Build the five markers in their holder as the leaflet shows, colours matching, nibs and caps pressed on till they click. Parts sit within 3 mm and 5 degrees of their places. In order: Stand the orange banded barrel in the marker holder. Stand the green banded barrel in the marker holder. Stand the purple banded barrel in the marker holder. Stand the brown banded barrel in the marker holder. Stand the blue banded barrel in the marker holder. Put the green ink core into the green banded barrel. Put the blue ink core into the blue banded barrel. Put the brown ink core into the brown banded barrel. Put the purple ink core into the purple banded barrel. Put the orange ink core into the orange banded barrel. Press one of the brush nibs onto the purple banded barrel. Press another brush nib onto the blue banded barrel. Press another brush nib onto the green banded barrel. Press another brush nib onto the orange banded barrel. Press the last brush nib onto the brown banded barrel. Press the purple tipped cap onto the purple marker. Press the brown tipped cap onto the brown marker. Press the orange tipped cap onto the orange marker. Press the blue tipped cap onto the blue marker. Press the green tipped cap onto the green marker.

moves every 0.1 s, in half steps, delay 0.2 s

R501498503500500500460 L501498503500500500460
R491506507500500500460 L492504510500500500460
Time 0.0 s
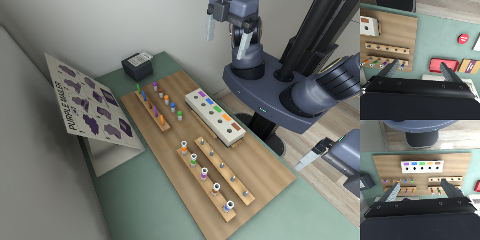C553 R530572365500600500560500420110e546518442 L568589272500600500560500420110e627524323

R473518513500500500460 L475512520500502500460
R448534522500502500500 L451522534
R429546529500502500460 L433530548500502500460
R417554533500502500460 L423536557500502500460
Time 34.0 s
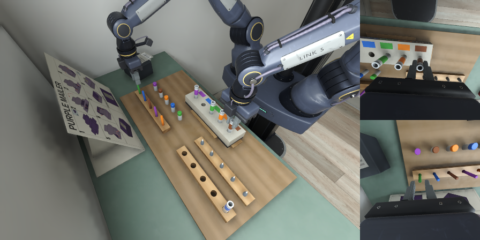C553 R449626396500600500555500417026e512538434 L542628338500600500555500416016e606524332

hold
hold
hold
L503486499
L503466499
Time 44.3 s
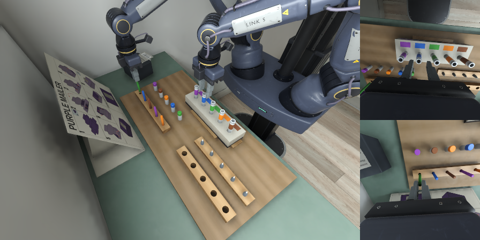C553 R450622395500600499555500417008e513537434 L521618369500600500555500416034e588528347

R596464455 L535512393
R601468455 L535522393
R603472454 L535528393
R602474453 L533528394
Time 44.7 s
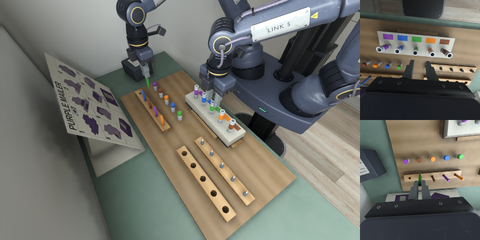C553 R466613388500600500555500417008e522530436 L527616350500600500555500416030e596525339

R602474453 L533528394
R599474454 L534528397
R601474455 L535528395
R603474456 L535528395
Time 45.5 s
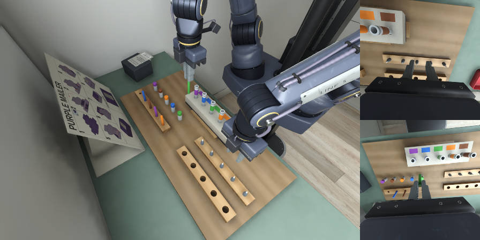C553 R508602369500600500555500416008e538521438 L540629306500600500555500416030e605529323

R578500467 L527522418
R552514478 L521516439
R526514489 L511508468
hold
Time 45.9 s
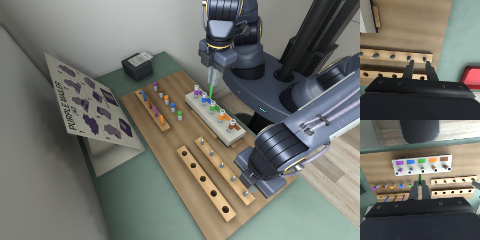C553 R526601360500600500555500417008e542520435 L546634287500600500555500416030e606533316

R501498503
R501498503500500500500
hold
hold
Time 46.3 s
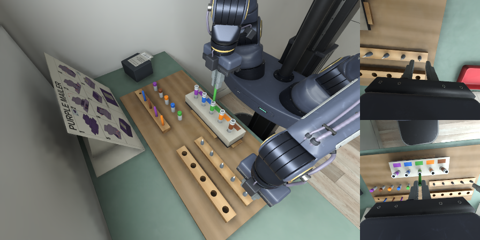C553 R528602359500600500555500417008e543520433 L547635284500600500555500416030e606534314

R498500504
L498498504
hold
hold
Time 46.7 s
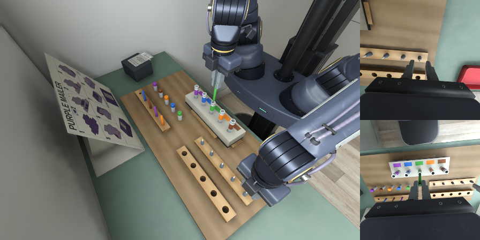C553 R528602359500600500555500417008e542520433 L547635284500600500555500416030e606534314

hold
R501504503
R502510501
R502516501
R501524503
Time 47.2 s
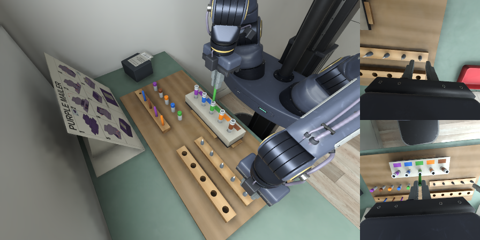C553 R528603359500600500555500417008e542520433 L546635284500600500555500416030e606534314

R501542503
R499556502
R499560502
R501554503
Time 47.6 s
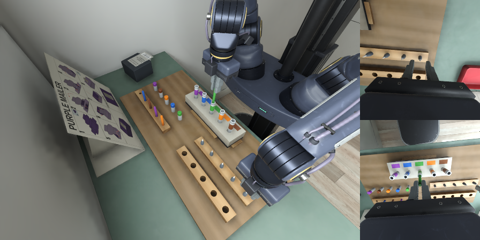C553 R528608359500600500555500417008e542521431 L546635284500600500555500416030e606534314

R503540503
R502524501
R502510501
hold
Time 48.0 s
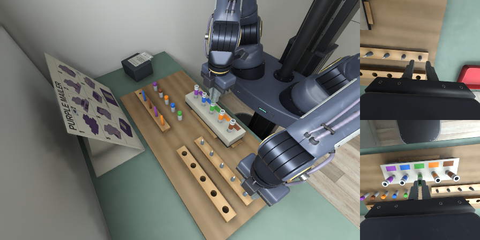C553 R528620359500600500555500417008e540522427 L546635284500600500555500416030e606534314

R501500503
hold
R501498503500500500518
hold
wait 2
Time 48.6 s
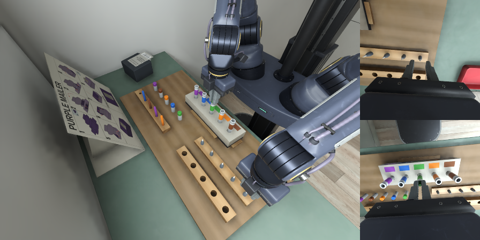C553 R528621359500600500555500417008e539522426 L546635284500600500555500416030e606534314

hold
hold
R499498502
R495486502
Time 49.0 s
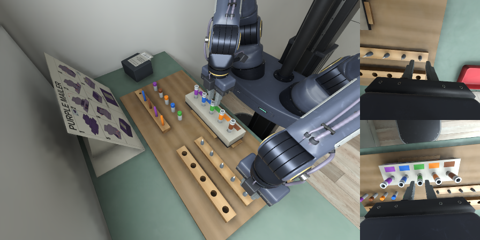C553 R528621359500600500555500417026e539522426 L546635284500600500555500416030e606534314

R486476507
R458480517
R428494529
R406506535
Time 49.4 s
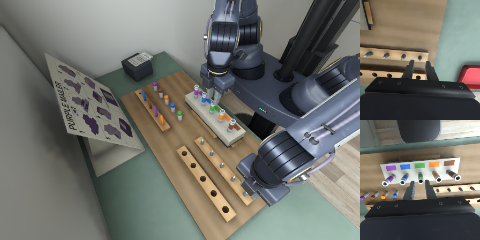C553 R526619360500600500555500417026e539522427 L546635284500600500555500416030e606534314

R400510537
R398512538
R394514541
R397516540
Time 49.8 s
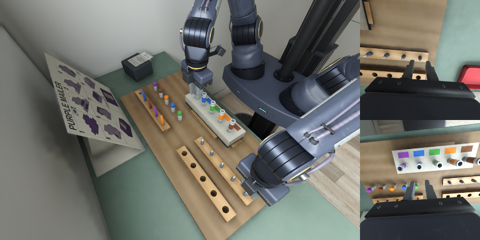C553 R509619366500600500555500417026e535524430 L546635284500600500555500416030e606534314

R397514540
R398514538
R398514538
R396514537
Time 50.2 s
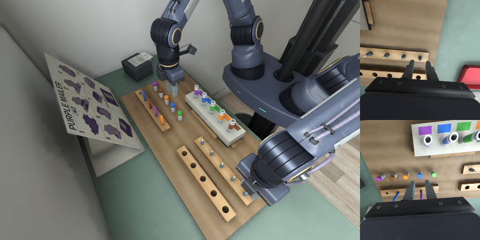C553 R487622374500600500555500417026e527528431 L546635284500600500555500416030e606534314

R400512537
R418512531
R441508523
R471502512
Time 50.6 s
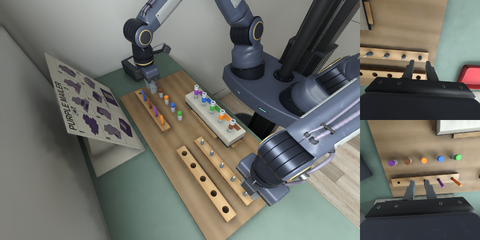C553 R465625382501600500555500417026e518534430 L546635284500600500555500416030e606534314

hold
hold
R502500501
R502502501
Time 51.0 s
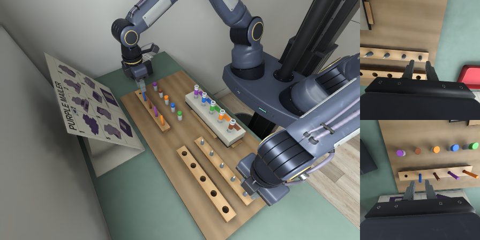C553 R457627385500600500555500417026e514538429 L546635284500600500555500416030e606534314

R502512501
R502522501
R502524501
R502516501
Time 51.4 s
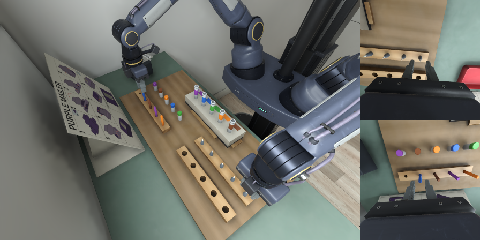C553 R457628384500600500555500417026e514538429 L546635284500600500555500416030e606534314

R502508501
hold
hold
R502498501500500500474
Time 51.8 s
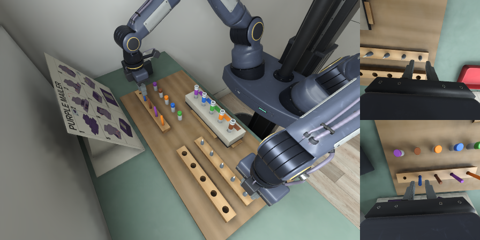C553 R457632384500600500555500417026e513539428 L546635284500600500555500416030e606534314

hold
hold
hold
hold
hold
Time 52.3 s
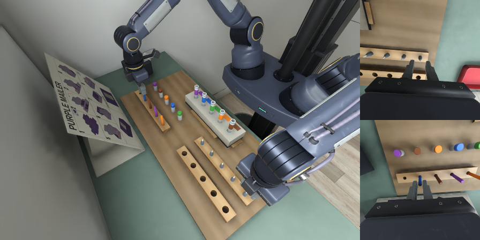C553 R457632384500600500555500416009e513539428 L546635284500600500555500416030e606534314

R502494501
R502474501
R502448501
R507428499
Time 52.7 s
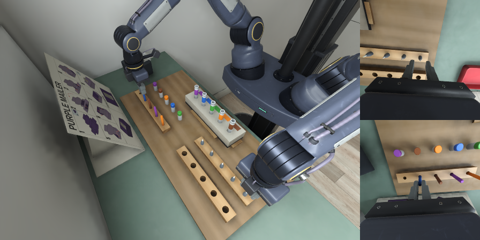C553 R457631384500600500555500416008e513539428 L546635284500600500555500416030e606534314

R519420497
R551428491
R582442484
R604458478
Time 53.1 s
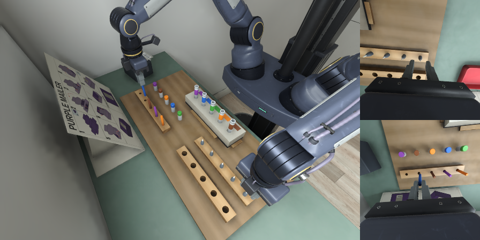C553 R459617384500600500555500416008e517535431 L546635284500600500555500416030e606534314

R611464477
R613468477
R611470477
R612470475
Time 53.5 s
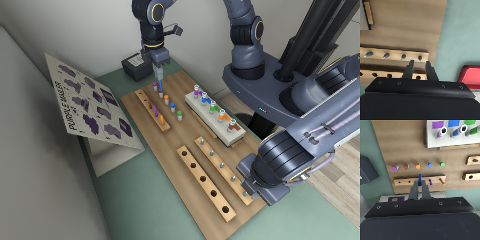C553 R480608379499600500555500416008e528526436 L546635284500600500555500416030e606534314

R611470477
R611474477
R609482478
R589496483
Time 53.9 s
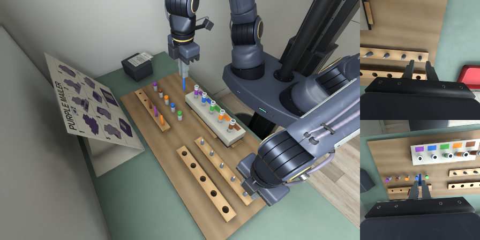C553 R504602374499600500555500416008e538521440 L546635284500600500555500416030e606534314

R561510488
R530512495
hold
hold
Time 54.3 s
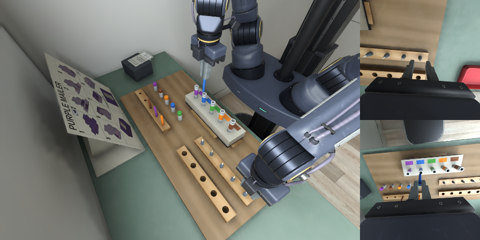C553 R520602370500600500555500417008e542519442 L546635284500600500555500416030e606534314

R501498503
hold
hold
R501504503
R501508503
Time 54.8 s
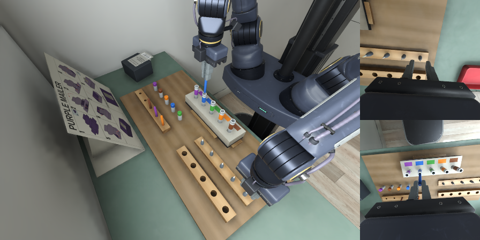C553 R520602370500600500555500416008e542519442 L546635284500600500555500416030e606534314

R501516503
R501524503
R500542500
R500556500
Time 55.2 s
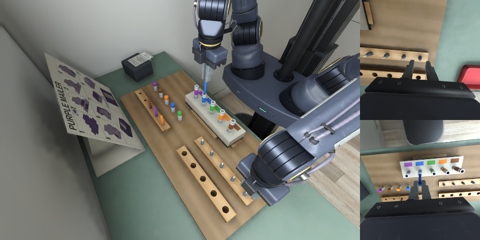C553 R520605371500600500555500416008e542519441 L546635284500600500555500416030e606534314

R501562503
R503552503
R501540503
R500526500
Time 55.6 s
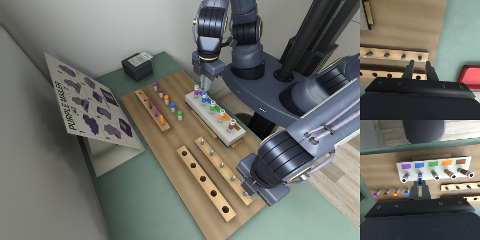C553 R520616370500600500555500417008e540520437 L546635284500600500555500416030e606534314

R502512501
hold
hold
hold
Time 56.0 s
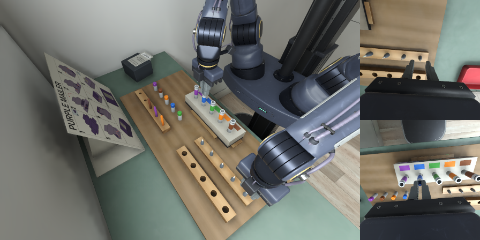C553 R520621370500600500555500416008e538521435 L546635284500600500555500416030e606534314

R499498502500500500518
hold
hold
hold
hold
